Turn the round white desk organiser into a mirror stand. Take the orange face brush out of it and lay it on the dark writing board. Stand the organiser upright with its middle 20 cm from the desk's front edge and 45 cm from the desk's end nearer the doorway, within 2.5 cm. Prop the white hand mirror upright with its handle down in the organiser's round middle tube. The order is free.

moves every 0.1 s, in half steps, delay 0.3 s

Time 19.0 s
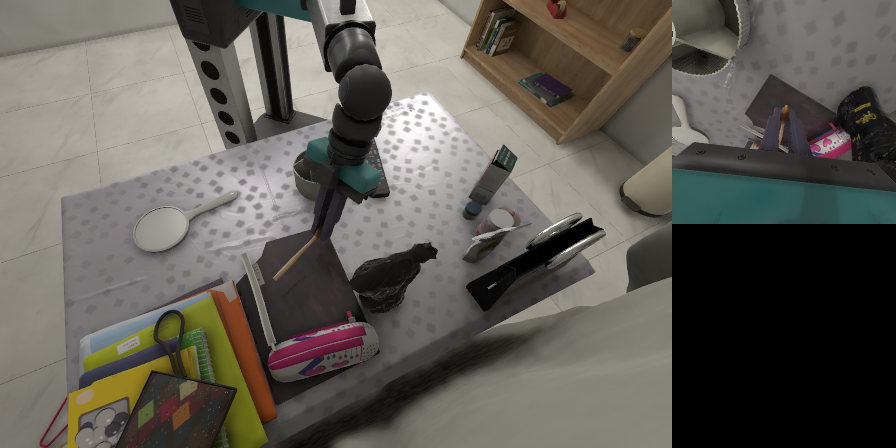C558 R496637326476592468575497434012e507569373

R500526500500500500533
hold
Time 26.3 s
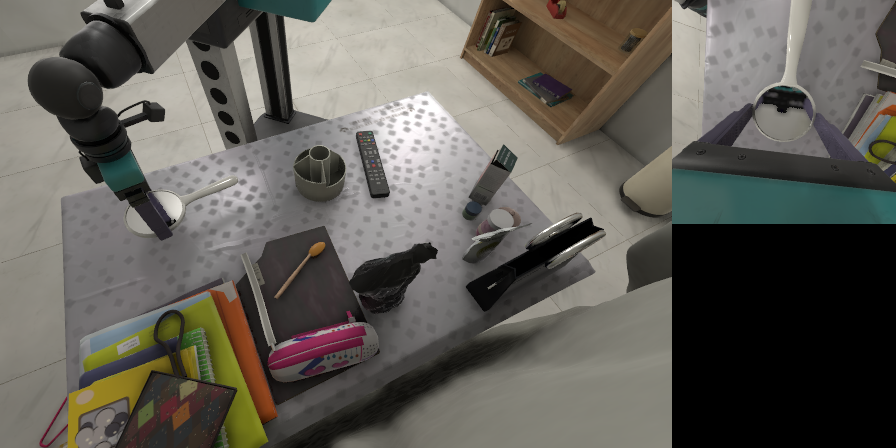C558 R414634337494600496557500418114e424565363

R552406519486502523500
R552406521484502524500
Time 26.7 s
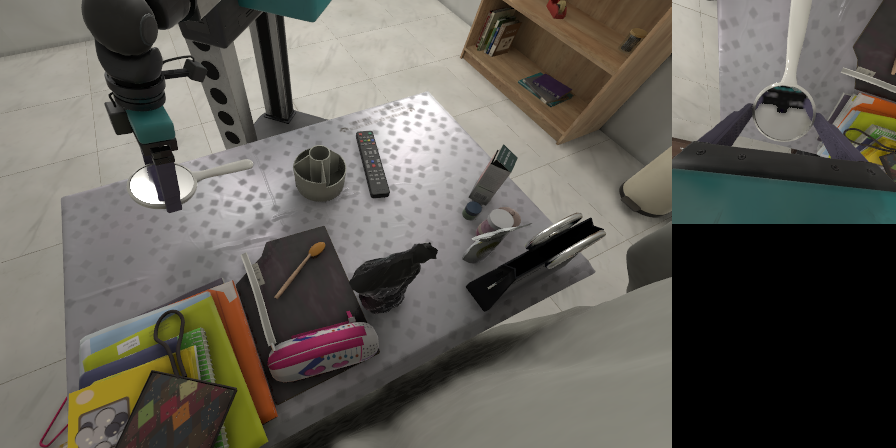C558 R425616342477596486556501417114e444552374

R561414522484502529500
R565418525482502529500
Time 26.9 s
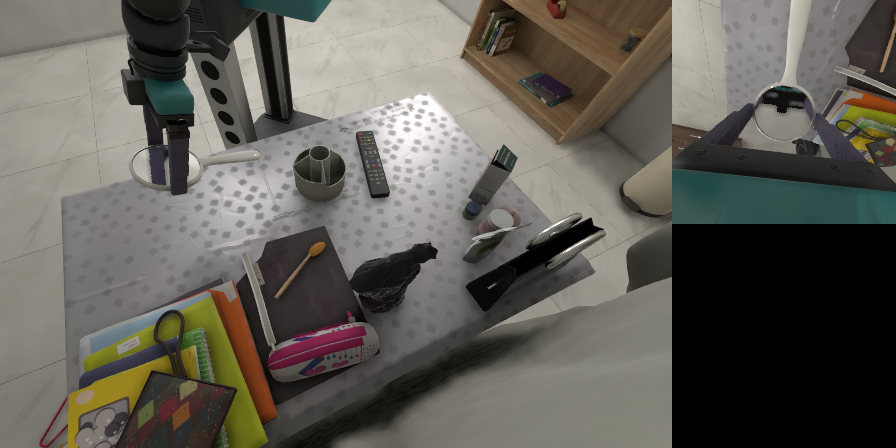C558 R430606344468593481555501416114e454545380

R568424528480502530500
R570434527481502532500
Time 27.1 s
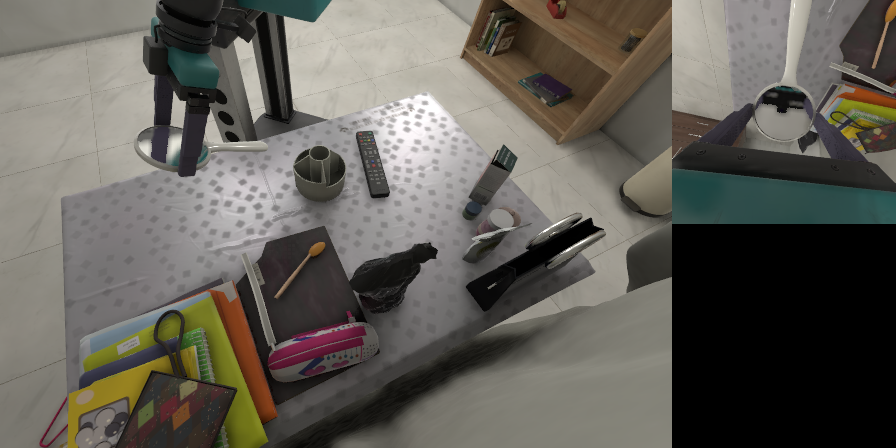C558 R437597346459588476554502416114e464540386

R570446527481502532500
R573460528481504532500
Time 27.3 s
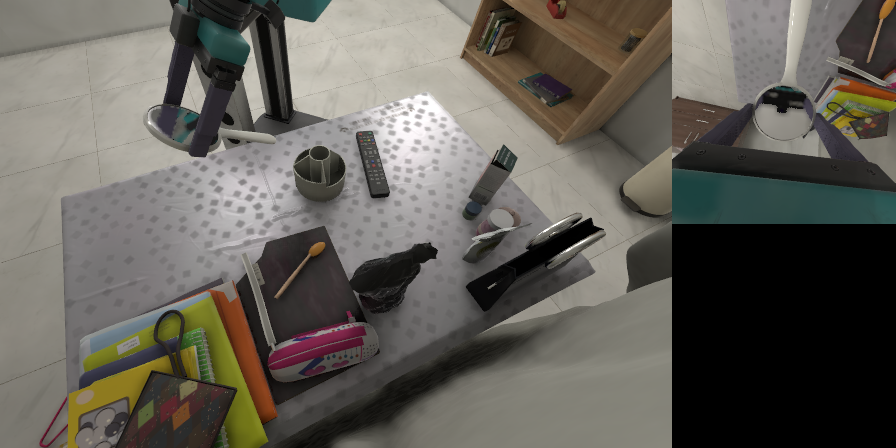C558 R443588349450581470553502415114e475537392

R573470528481504532500
R573484528481502532500
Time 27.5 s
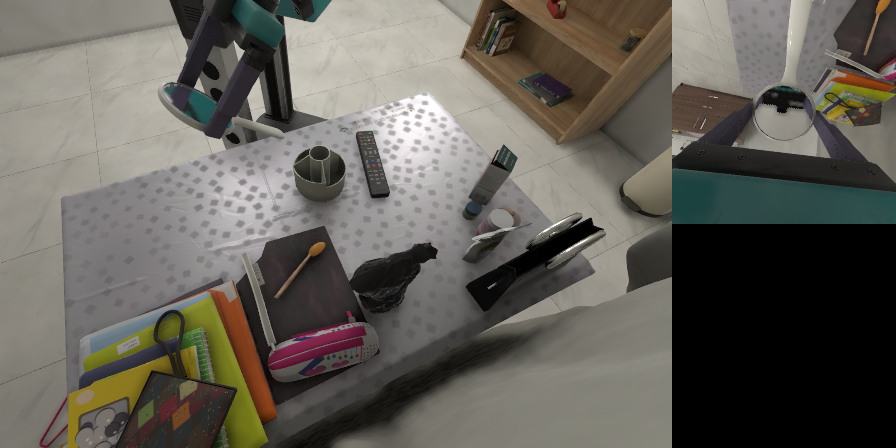C558 R451582352440572465552502415114e487536399

R571494529481502532500
R572500531481502532500
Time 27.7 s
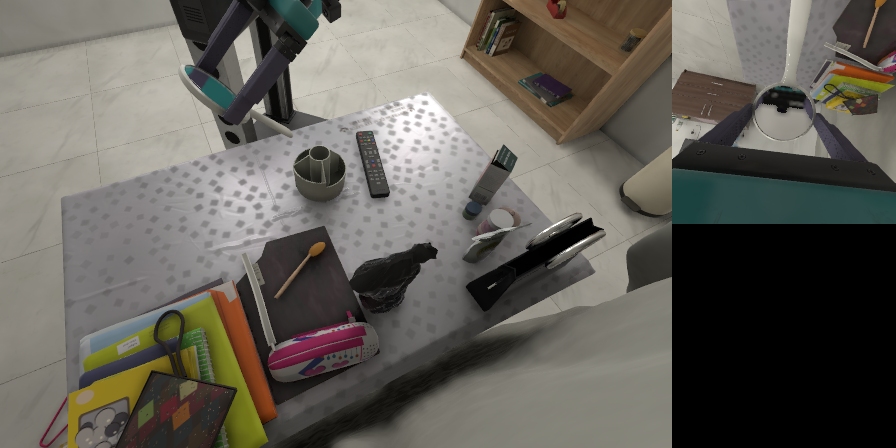C558 R458578355432562461551502414114e498538405

R573502530481502532500
R573502530481502532500
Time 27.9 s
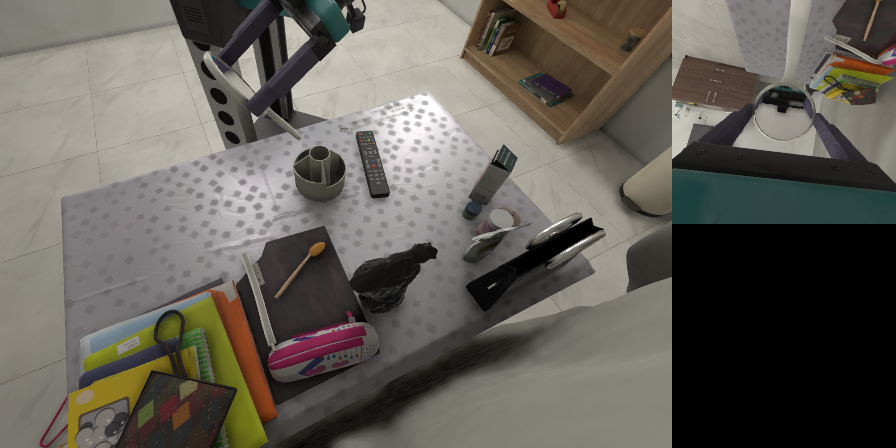C558 R466576358425551458550502413114e508542410

R568502528482502529500
R552502521487502521500
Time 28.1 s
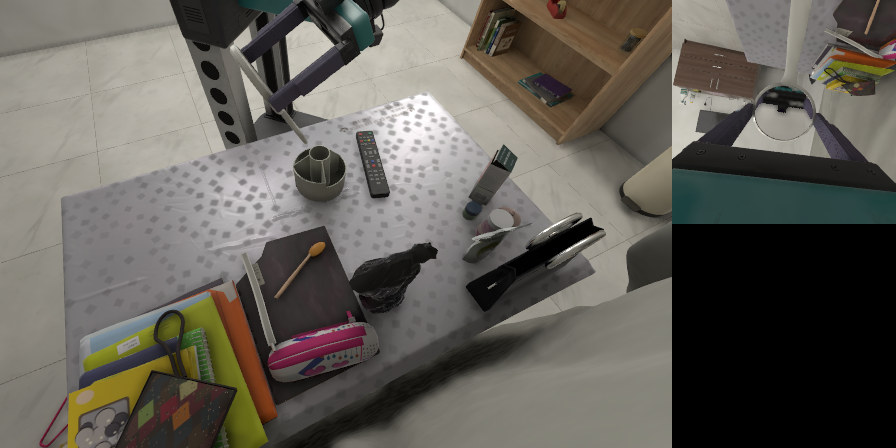C558 R474576361419539455549501413114e518549414

R531502513492502512500
R516500506496502506500
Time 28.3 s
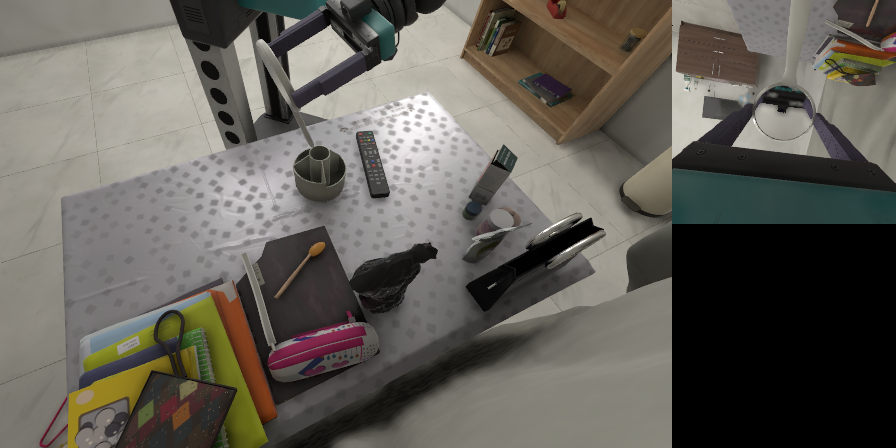C558 R481577364415526453548501412114e527557418

hold
hold
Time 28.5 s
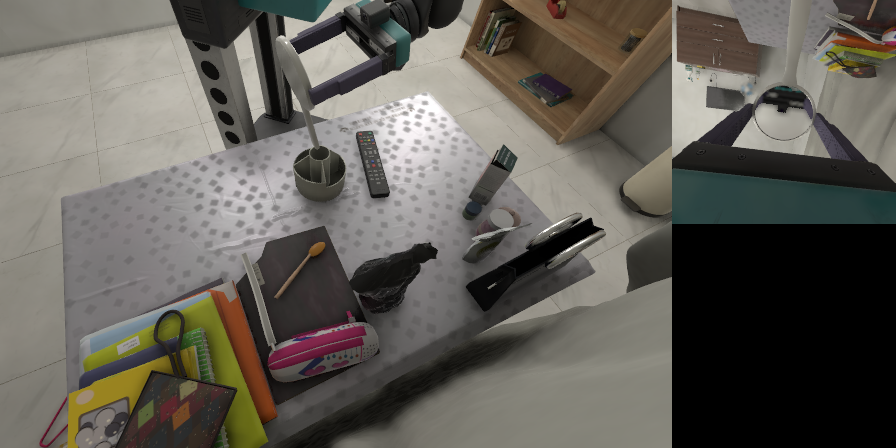C558 R486577366414518453548500412114e533563421

hold
R501512502
